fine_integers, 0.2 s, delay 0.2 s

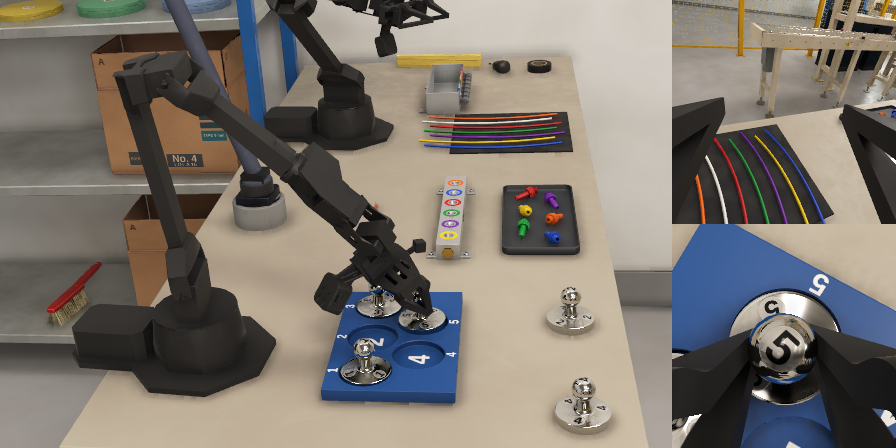R 373 -372 45, 40 28 -87, 61 -79 2, 25. L 273 507 258, 92 -37 -14, -36 -93 9, 66. Camera 611 -1611 777, -25 87 -42, 97 24 -8
37316,-37176,4527,-27526,-9376,-7250,2504,27252,50747,25810,21437,-3072,18239,6600

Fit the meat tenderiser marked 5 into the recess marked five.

37505,-37122,4112,-27495,-9368,-7384,1502,27237,50747,25779,21424,-3046,18247,6600
